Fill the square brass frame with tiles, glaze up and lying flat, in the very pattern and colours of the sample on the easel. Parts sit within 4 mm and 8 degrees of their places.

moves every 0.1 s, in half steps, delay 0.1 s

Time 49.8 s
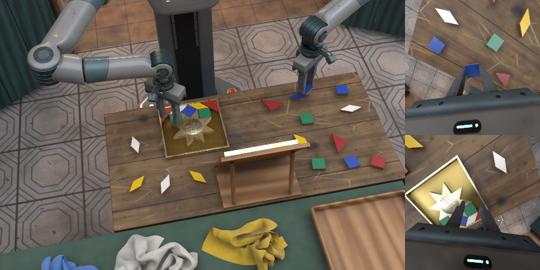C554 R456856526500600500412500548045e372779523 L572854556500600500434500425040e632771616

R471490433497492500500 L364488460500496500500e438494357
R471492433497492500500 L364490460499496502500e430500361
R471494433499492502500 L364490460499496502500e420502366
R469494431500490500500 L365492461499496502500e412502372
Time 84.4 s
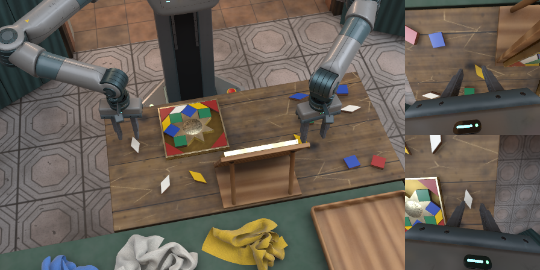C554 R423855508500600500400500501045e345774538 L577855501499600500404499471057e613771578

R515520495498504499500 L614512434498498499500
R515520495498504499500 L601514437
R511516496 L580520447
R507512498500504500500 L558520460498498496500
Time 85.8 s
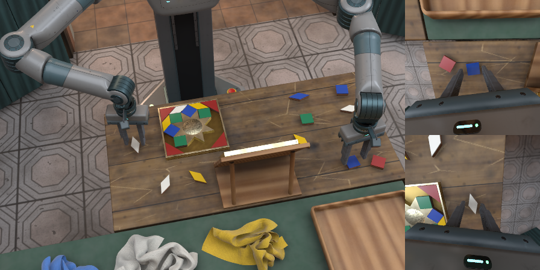C554 R427860507500600500400500505045e348777536 L605860485500600500405500469057e605777569

hold
R499498502
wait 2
L496512502
L496524502
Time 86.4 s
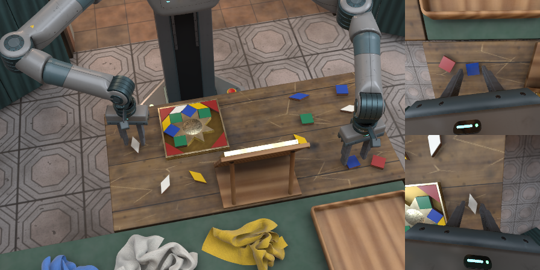C554 R427860506500600500400500505045e348778536 L605860484500600500405500469057e605777569

R499498502 L496524502
hold
hold
hold
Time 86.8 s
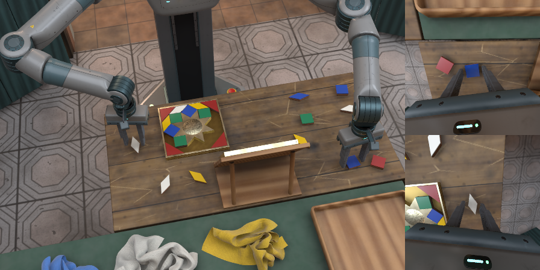C554 R427860506500600500400500505045e348778536 L605864484500600500405500469057e604779568

L500498503500500500479
hold
hold
hold
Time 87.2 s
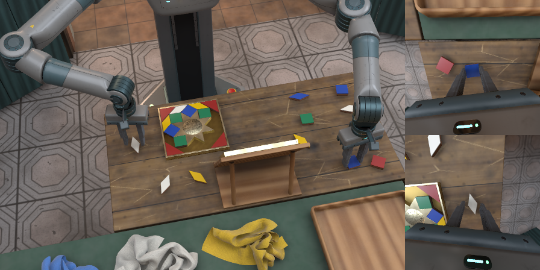C554 R427860506500600500400500505045e348778536 L605864484500600500405500469040e604779568

L496492505500498500500
L480466517500490500500
L459440533499484502500
L430438554499480502500
L409458569502482501500
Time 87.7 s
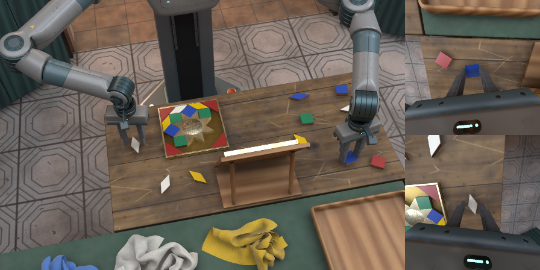C554 R427861506500600500400500505045e348778536 L601858487501600499407500463040e607776571

Re505502497 L394478572502482501500e523478528
L386486568502482501500
L381488562502482501500
L377490558502482501500
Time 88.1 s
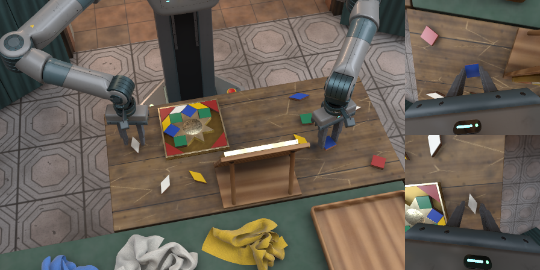C554 R427860506500600500400500505045e348777536 L583854498501600499412500453040e613771577

L374492552503484503500
L372492545500484503500
L370492538500484503500e469496463
L369494533502482501500e459498452
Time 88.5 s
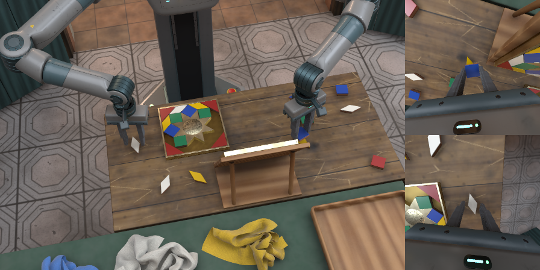C554 R427860506500600500400500505045e348778536 L562853507501600499417500445040e612770576

L369494527502482501500e447496444
L368496522502482501500e440502438
L369496514500484500500e433502437
L369498509499484502500e425506433
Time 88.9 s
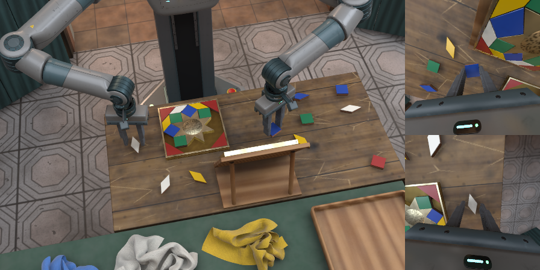C554 R427860506500600500400500505045e348778536 L540852511501600500423500436040e604769568

L368500503499484502500e415506433
L367500499499484502500e410506433
Re505496497 L368502495502484501500e403510432
L369504490500482500500e397508438
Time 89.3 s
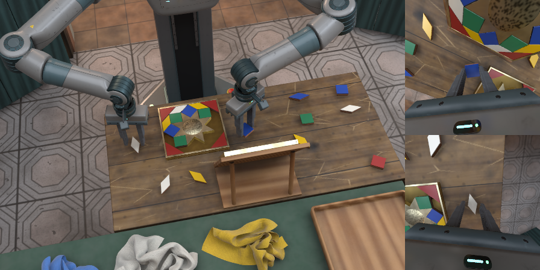C554 R427860506500600500400500505045e348778536 L517852511501600500430500429040e590770557

L370506486499482502500
L372508483499484502500
L378512480499484502500
L389516479499486502500
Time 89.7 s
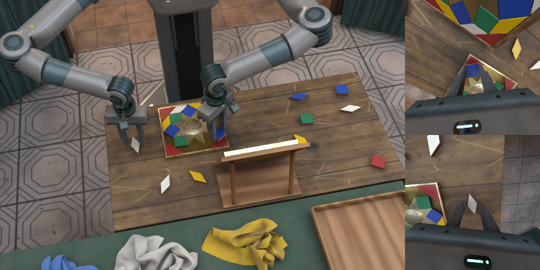C554 R427861506500600500400500505045e348777536 L494854509501600500437501422040e572771546

L412520483499488502500
L437518488499492502500
L466512494
hold
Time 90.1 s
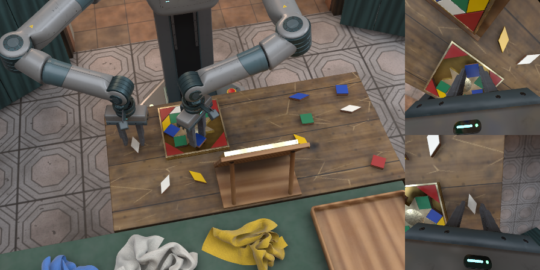C554 R427861506500600500400500505045e348777536 L479857505500600501443501418040e556775541

hold
hold
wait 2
L503498503
hold
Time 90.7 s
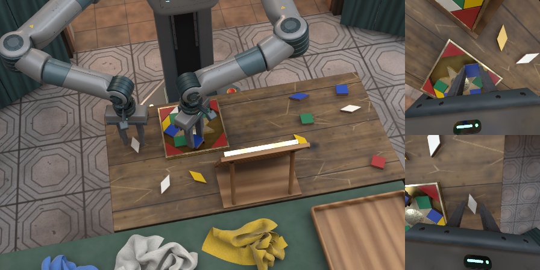C554 R427860506500600500400500505045e348777536 L478858505500600500443500418040e554775540

L505498504
hold
hold
hold
R500506503 L502508501
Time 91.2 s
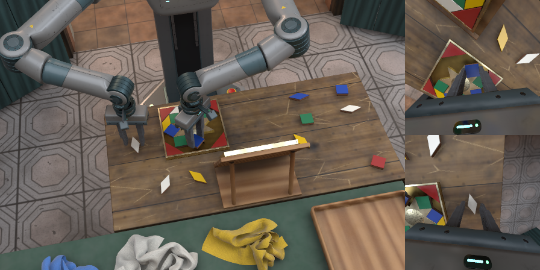C554 R427860506500600500400500505045e348777536 L479858505500600500443500418040e555775541

R500516503 L502516501
R500520503 L502520504
R502516501 L500516506
R503508503
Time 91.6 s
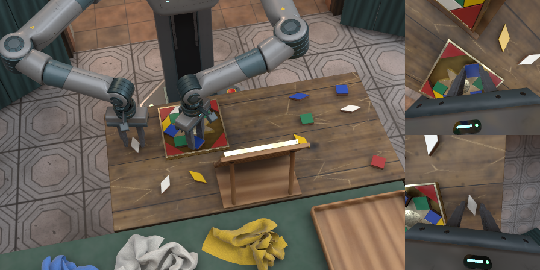C554 R427863506500600500400500505045e349778536 L479861505500600500443500418040e555777541

hold
hold
R500498503
hold
R500498503499500502479 L500498503500498500517
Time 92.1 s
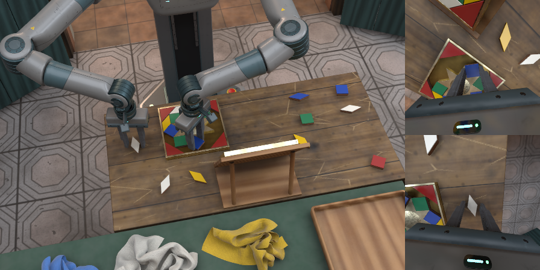C554 R427864507500600500400500505045e349779536 L479862506500600500443500418040e555777541

hold
hold
hold
R506492502 L507496504
R526466504500492500500 L535482517500492500500
